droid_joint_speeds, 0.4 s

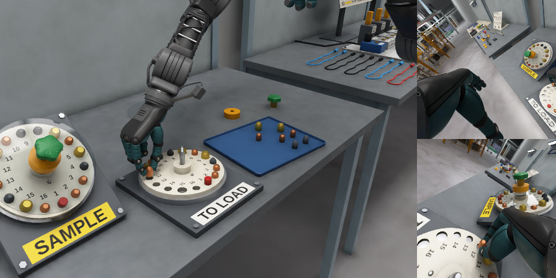R joints 30 28 -52 72 17 -43 47, 610 -191 65, 2 7 -100, 100 -1 2, 3, tips 15 32 124, 16 58 126, 6 44 67, -10 42 59. L joints 27 -7 -20 122 -11 -115 15, 499 94 436, 0 0 -100, -100 0 0, 96, tips 15 12 123, 21 -106 124, 4 -106 125, -13 -107 122. Torso joints 561. Base. Camera 1038 378 507, -65 -60 -47, -68 73 1

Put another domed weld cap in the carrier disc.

[-0.11, 0.12, 0.07, -0.06, 0.45, 0.55, -0.13, 1.00, 0.000, 0.000, 0.000, 0.000, 0.000, 0.000, 0.000, 0.000, 0.000, 0.000, 0.000, 0.000, 0.00, 0.00, 0.00, 0.00, 0.00, 0.00, 0.00, 0.00, 0.000, 0.000, 0.000, 0.000, 0.000, 0.000, 0.000, 0.000, 0.000, 0.000, 0.000, 0.000, 0.000, 0.000, 0.000, 0.000]
